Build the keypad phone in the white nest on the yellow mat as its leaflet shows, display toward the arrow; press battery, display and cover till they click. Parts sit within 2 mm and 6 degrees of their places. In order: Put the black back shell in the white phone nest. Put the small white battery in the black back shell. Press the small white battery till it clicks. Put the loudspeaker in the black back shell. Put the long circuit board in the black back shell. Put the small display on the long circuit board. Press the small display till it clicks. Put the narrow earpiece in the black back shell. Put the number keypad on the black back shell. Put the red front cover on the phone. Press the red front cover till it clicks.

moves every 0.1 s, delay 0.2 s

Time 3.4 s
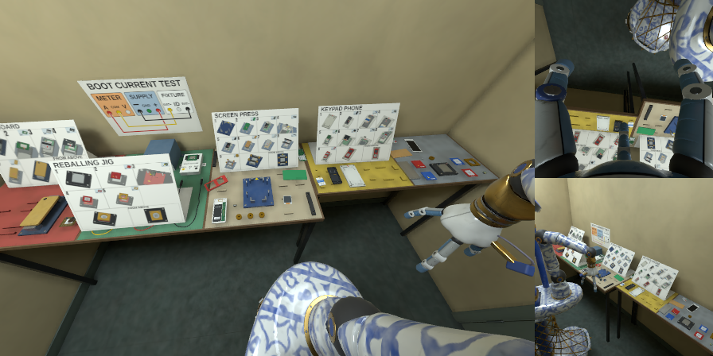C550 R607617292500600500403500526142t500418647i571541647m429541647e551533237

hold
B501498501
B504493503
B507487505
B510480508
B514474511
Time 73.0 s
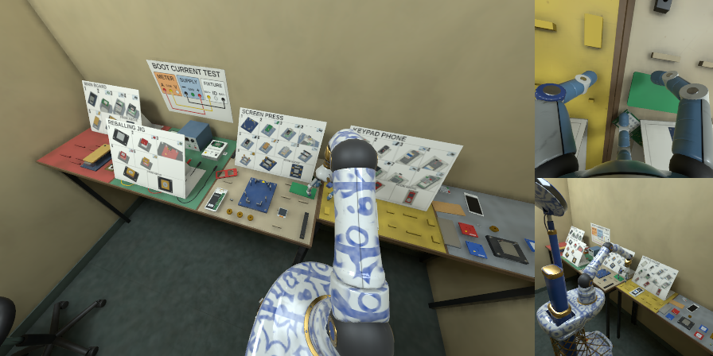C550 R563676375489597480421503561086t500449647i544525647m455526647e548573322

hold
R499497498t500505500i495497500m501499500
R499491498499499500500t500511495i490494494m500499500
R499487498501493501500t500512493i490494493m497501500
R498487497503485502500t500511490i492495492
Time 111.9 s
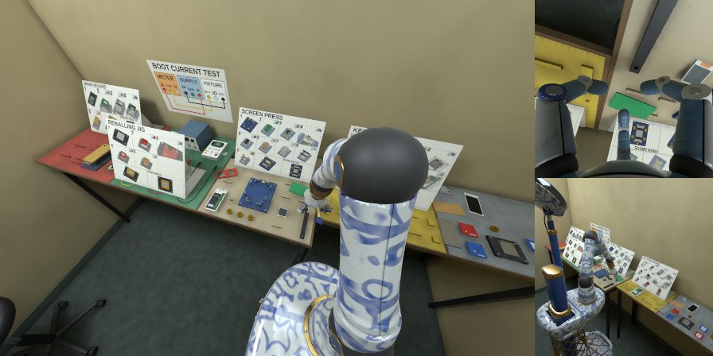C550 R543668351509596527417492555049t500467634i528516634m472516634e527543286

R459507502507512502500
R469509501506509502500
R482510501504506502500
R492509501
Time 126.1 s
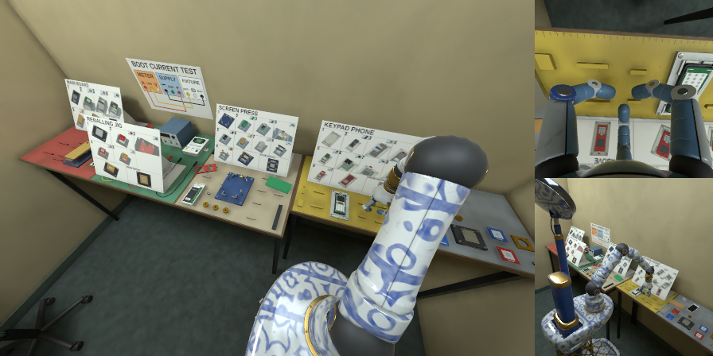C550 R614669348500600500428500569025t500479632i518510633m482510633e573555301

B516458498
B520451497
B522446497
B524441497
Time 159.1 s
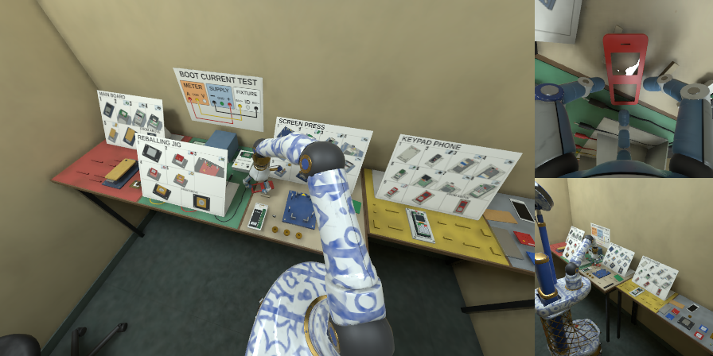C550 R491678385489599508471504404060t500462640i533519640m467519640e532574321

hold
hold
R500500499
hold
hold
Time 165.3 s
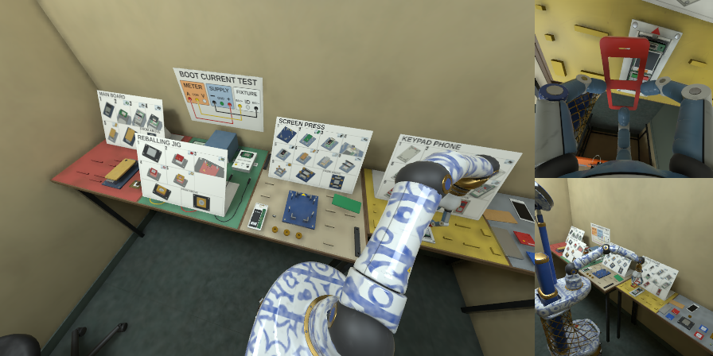C550 R660666334492599486579498438046t500465636i528517634m478513631e591585314

R504514499501503499500
R501507500
hold
hold
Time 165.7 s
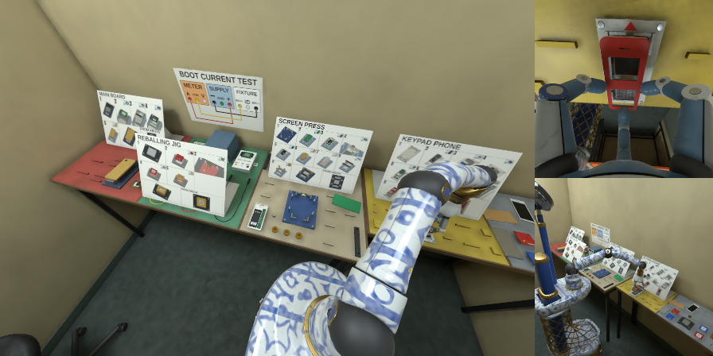C550 R663672333492599486573496432046t500465636i528517634m478513631e594590314

hold
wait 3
R501503497500501500500
R503507495e500505501
R503508495
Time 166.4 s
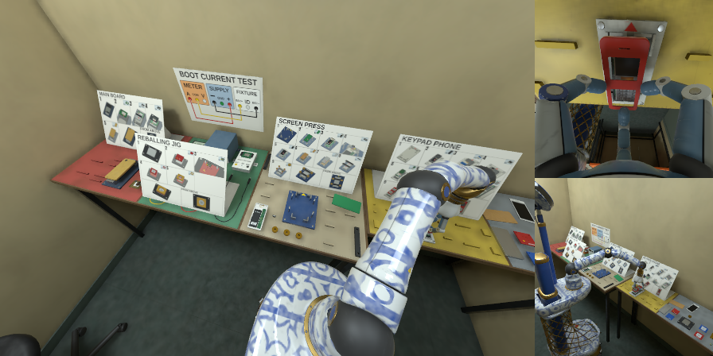C550 R663673333493599486573496432046t500465636i528517634m478513631e594590314

R501507497
R500505499
R500504500
hold
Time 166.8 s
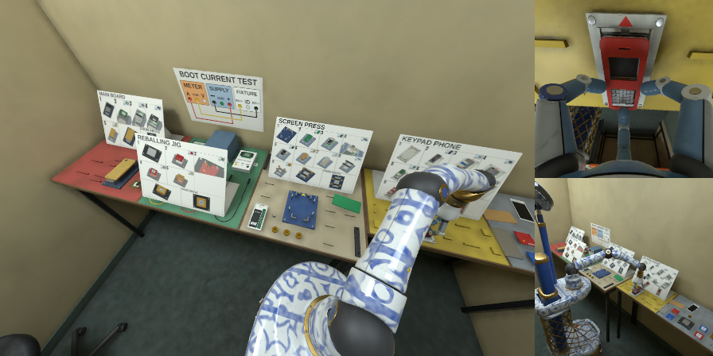C550 R664676331493599486573496432046t500465636i528517634m478513631e594591314

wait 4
Rt500502499i498497499
Rt500501500i499500500
Rt500499501i501501501m499501500
Rt500498502i502501503m498501500
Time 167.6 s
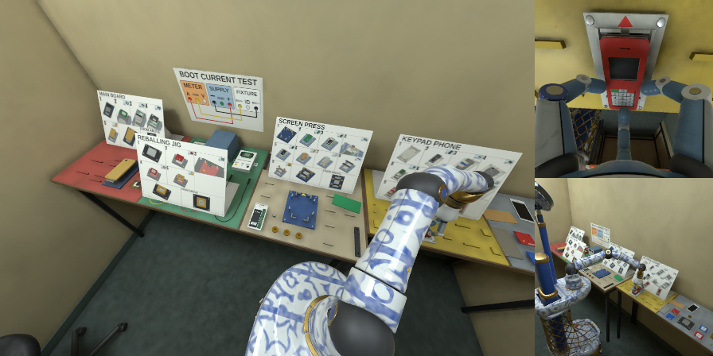C550 R664677331493599487573496432046t500465636i528517634m478513631e594592314

Rt500497503i503501504m497502500
Rt500497503i504501504m492504507
Rt500500501i502500502
Rt500501499m494503506
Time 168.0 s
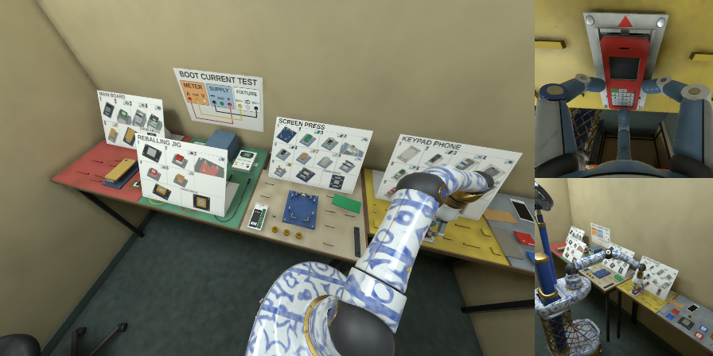C550 R664677331493599487573496432051t500463638i530519637m476515631e594592314

hold
hold
R500499499502500499500
R500496499506500497500
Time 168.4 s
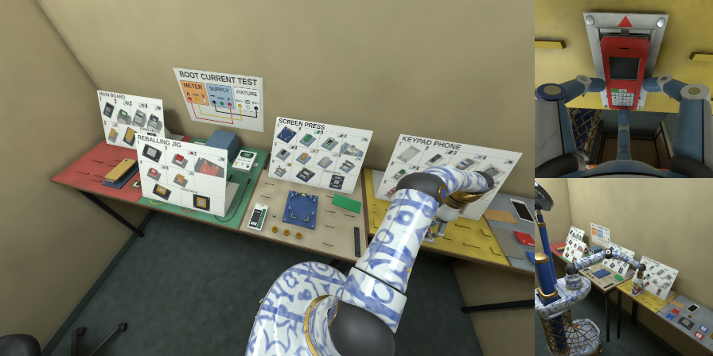C550 R664677331493599487573496432057t500464638i532519639m469518638e594592314

R499494499508500495500
R499493499508500495500
R500495499507500496500
hold
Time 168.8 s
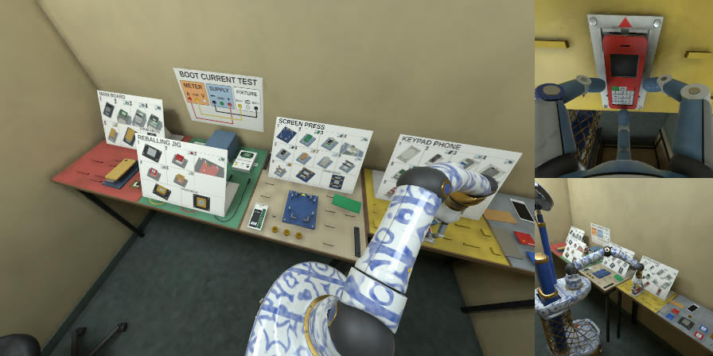C550 R663675331498600495573498431057t500463638i532519639m469518638e592587314

R500499500
hold
hold
R500500502500493500500t500505496i495497494m504498494
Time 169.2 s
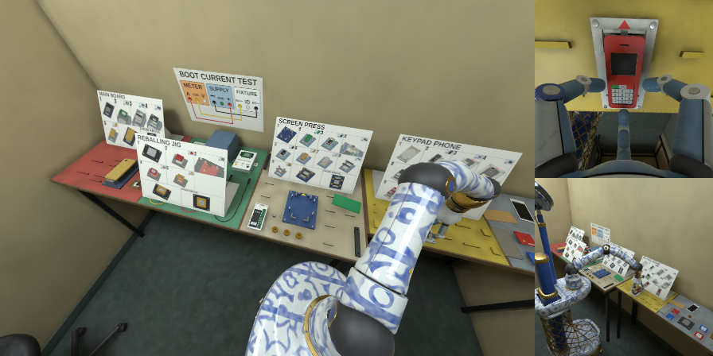C550 R664674331500600500573500431057t500463638i532519639m469518638e590582313

R501501503500486500500t500507495i491494494m509495494
R501501504500483500500
R501501503500483500500t500502498i497498498m503498498
R501501503500483500500t500502500i498499500m502499500
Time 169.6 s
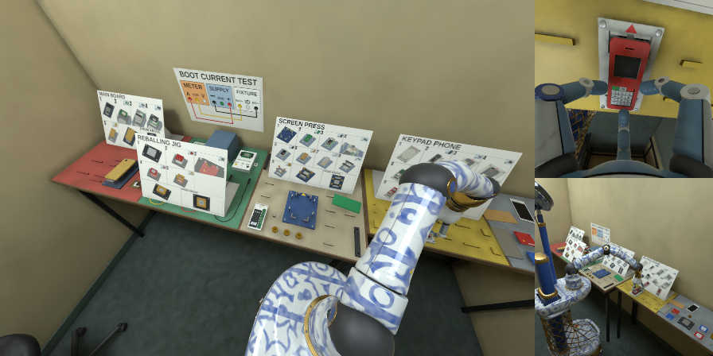C550 R664674332500600500581500442045t500469634i526515634m474515633e590582313

R501501504500483500500t500499502i498499499m501499500
R501501504500483500500t500496504
R500501504500483500500t500500499i499500500
R500501503500484500500t500503498
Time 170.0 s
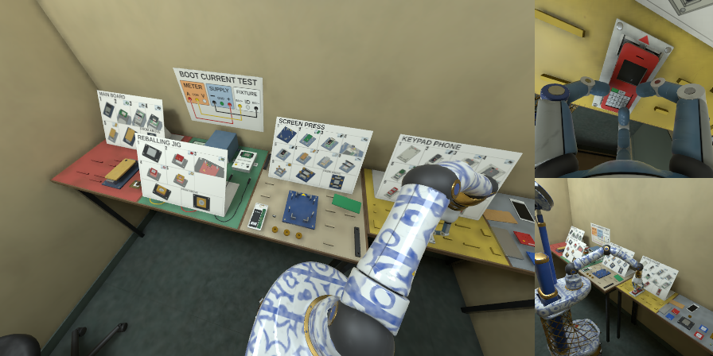C550 R664675334500600500593500464039t500470634i523513633m477513633e592582312

R500501504501484500500
R501501504501483500500t500504499
R501500503500483500500t500502500i499499500m501500500
R501501503500483500500t500502500i500499500m500500501e502504501
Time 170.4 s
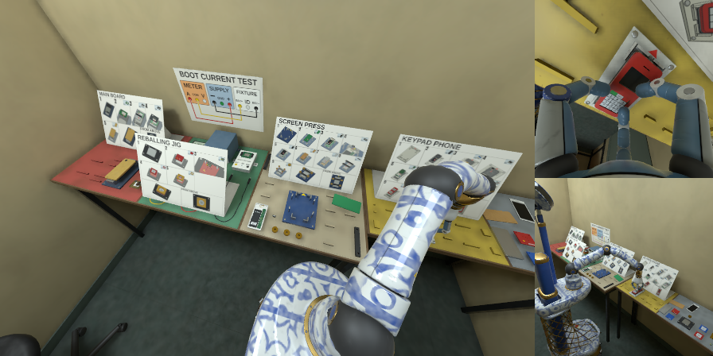C550 R664676336500600500600500492038t500472633i523513633m477513632e593582311

R501501504500483500500m500500501
R500501504500483500500m499500500
R500501503500485500500
R500503502500490500500i500501500
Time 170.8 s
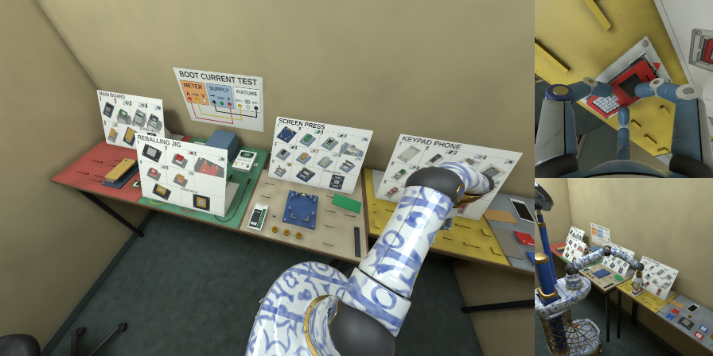C550 R665676337500600500598500518036t500474633i522512633m477513633e594583311

R501505501
R500506500
R500506500m501500500
R500508500
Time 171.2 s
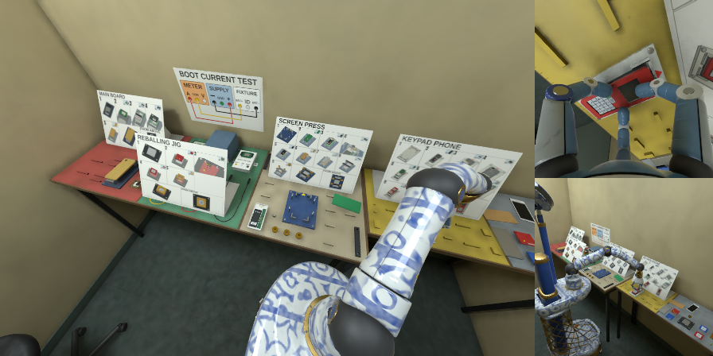C550 R665677338500600500596500526036t500474633i522513632m477513632e595584311

R500509500
R500509500i500500501
hold
Ri500500501
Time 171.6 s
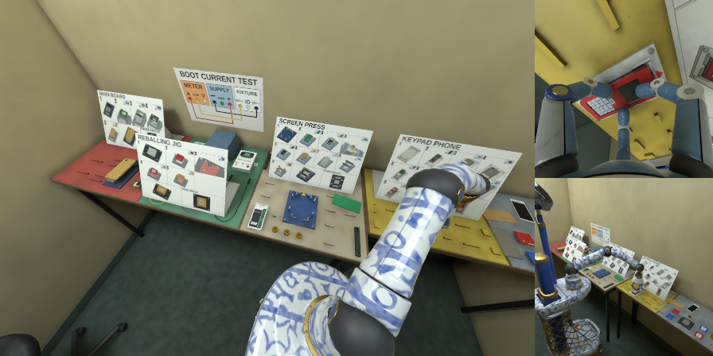C550 R665678338501600500596499526036t500474632i522513632m478513631e595584311

hold
Rm500501501
Rt500500501
hold
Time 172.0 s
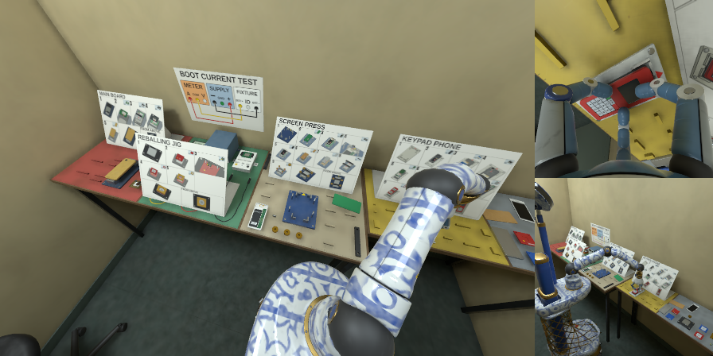C550 R665678338501600500596499526035t500474632i522513631m478512631e595585311

hold
R500498500t500499502i501501502m498501503
R500488500t500494509i506503508m493504509
R500476500t500486512i512507512m489506511
R498466499t500486510i513507511m488507511
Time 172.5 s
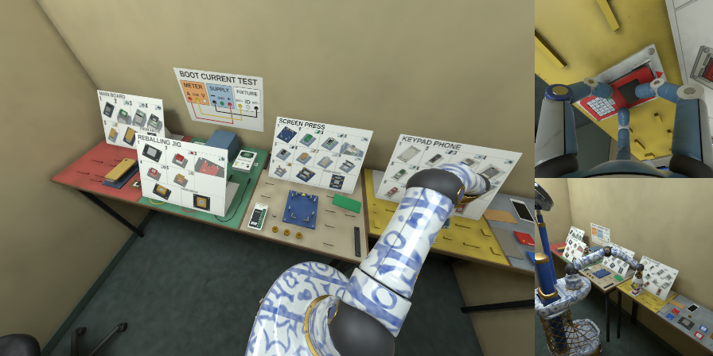C550 R665678338501600500596500526036t500474632i522513632m478513632e595584311

R494455496m491505507
R488448491t500496502i505503503
R476456482t500497501
R466471475499500500500t500499500
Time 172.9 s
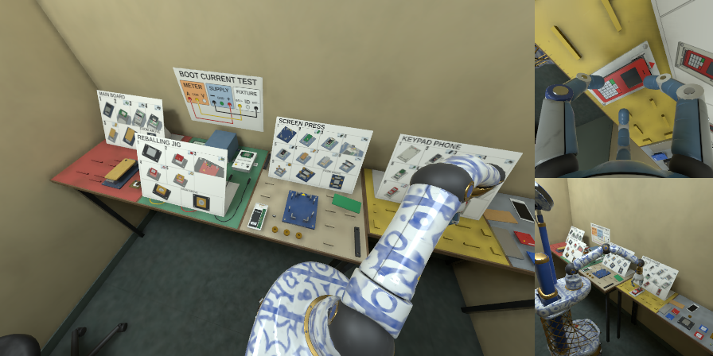C550 R663661337501600500597499526066t500459644i536521645m464521645e589572307

R464485474t500498500e467466489
R469494477
R479500485
R487501490
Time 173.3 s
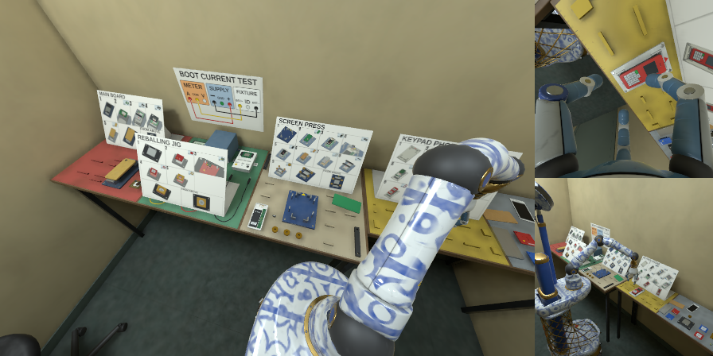C550 R652650328502600500597498526069t500458645i537521645m463521645e579559302

R493500495
hold
hold
hold
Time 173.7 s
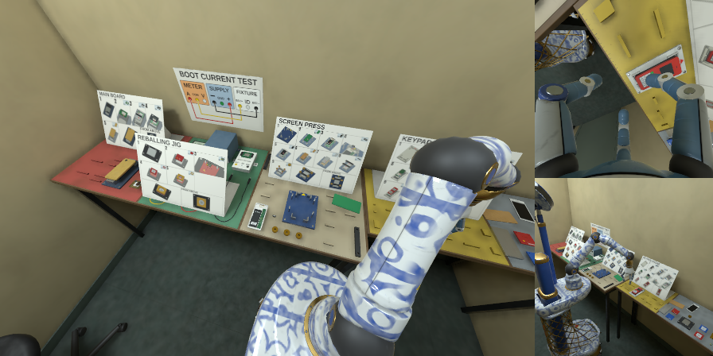C550 R645650323501600500597499526070t500457645i537521645m463521645e574555300

hold
hold
hold
hold
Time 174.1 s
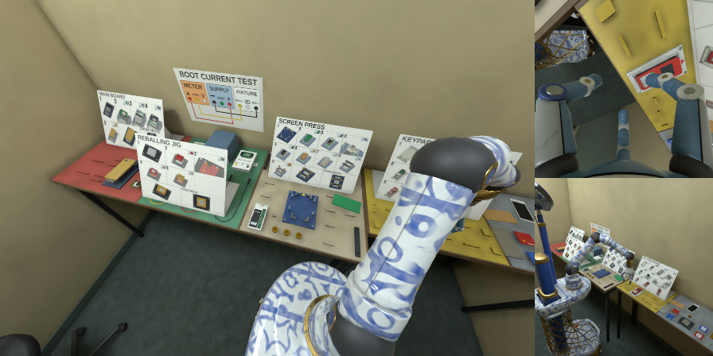C550 R645650323501600499597499526070t500457645i537521645m463521645e574555300

hold
hold
hold
hold
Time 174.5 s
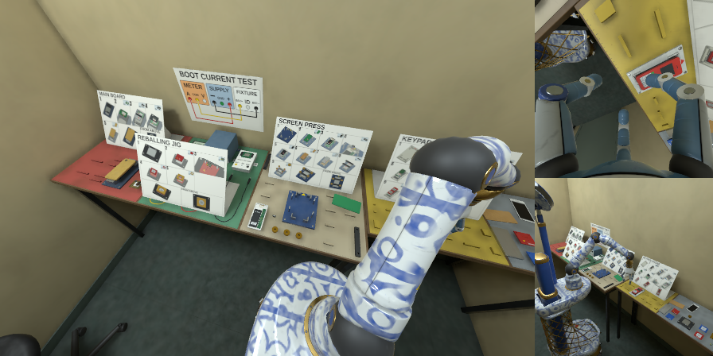C550 R645650323501600499597499526070t500457645i537521645m463521645e574555300

done
